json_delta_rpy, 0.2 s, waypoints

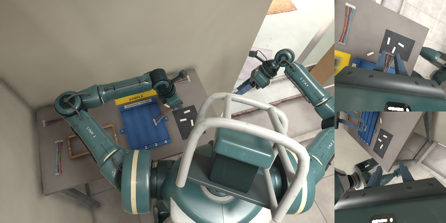R 441 -168 956, -21 61 -76, 79 -35 -50, 46. L 402 85 921, 8 -36 -93, -91 -41 8, 24. Base. Camera -102 134 1812, 46 0 -89, 0 -100 1

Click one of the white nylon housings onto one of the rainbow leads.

{"right": {"position": {"x": 13.1, "y": 27.5, "z": -2.4}, "rotation": {"roll": 9.5, "pitch": 16.7, "yaw": -9.2}}, "left": {"position": {"x": 11.5, "y": -8.4, "z": 12.8}, "rotation": {"roll": -8.4, "pitch": -12.5, "yaw": -13.7}, "grip": 0.00}, "base": {"forward": 0.0, "left": -0.1, "turn_left": 0.0}}
